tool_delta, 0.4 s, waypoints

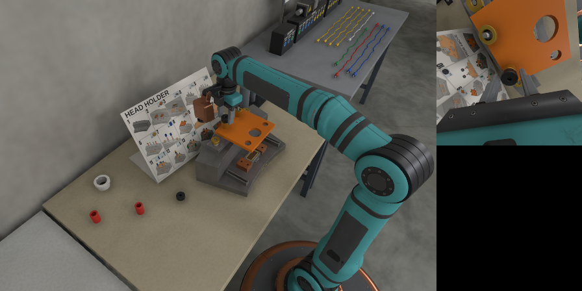R 31 727 846, -1 100 0, 65 0 -76, 43. Base. Camera 949, 0 72 70, 100 -1 0

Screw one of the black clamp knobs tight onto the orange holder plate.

R500500499500500480457 B500501500
